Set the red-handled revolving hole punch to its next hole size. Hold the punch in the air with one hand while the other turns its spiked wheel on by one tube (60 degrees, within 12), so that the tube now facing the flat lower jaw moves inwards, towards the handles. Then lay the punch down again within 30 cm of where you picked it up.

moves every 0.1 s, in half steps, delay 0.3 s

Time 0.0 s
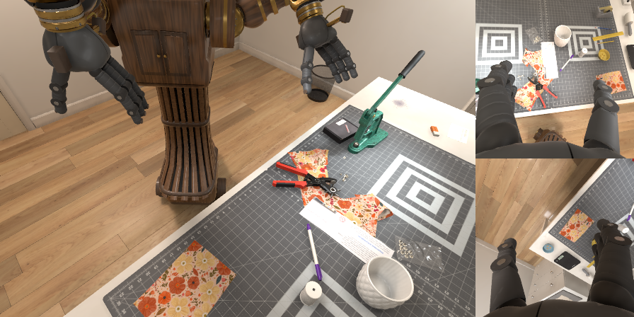C547 R441576352500600500600500499126t500425645i523574647m500574647r477574647e411546427 L561582396534574442419492442126t500576645i523426647m500426647r477426647e580547506

hold
R500494500e500496500 L500494500
R500482500e500484500 L500482500e500484500
R499468502e500468500 L499468502e500470500
R499454502e500468497 L499454502e495452503
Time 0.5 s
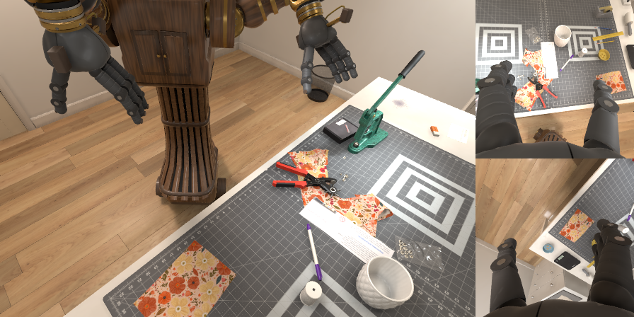C547 R441575352500600500600500499126t500425645i523574647m500574647r477574647e411546427 L561581395534574442419492442126t500576645i523426647m500426647r477426647e579546506

R499444502e500462497 L499444502e490438505
R500448500e500456500 L499448502e495446503
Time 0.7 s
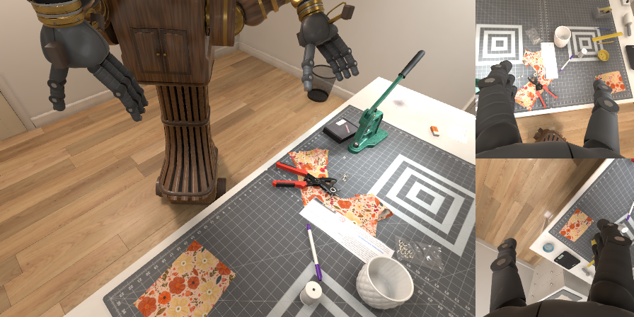C547 R441572352500600500600500499126t500425645i523574647m500574647r477574647e411543427 L561578395534574442419492442126t500576645i523426647m500426647r477426647e579543506

R500452500e499454502 L499452502e499454502
R501456498e500456500 L500456500e500458500
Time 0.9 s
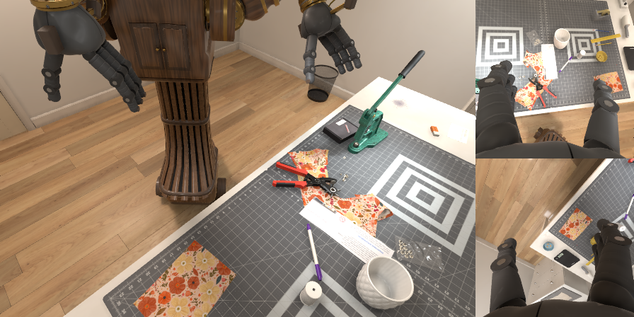C547 R441566352500600499600500499126t500425645i523574647m500574647r477574647e411539427 L561572396534574442419492442126t500576645i523426647m500426647r477426647e578536506

R501456498e500456500 L501456498e500458500
R500456500e500458500 L500458500e501460498
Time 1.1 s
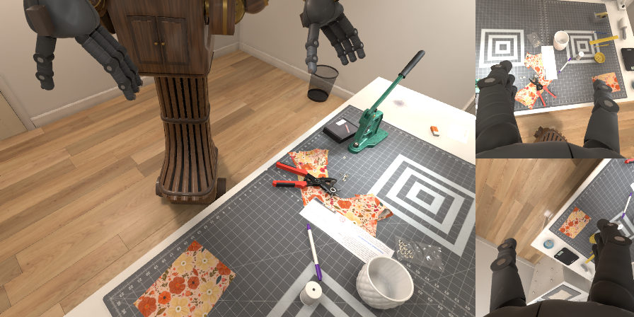C547 R441560352500600499600500499126t500425645i523574647m500574647r477574647e411534427 L561567396534574442419492442126t500576645i523426647m500426647r477426647e578530506

R500464500e501460498 L499464502e508472497
R500478500e500462503 L499478502e510488495
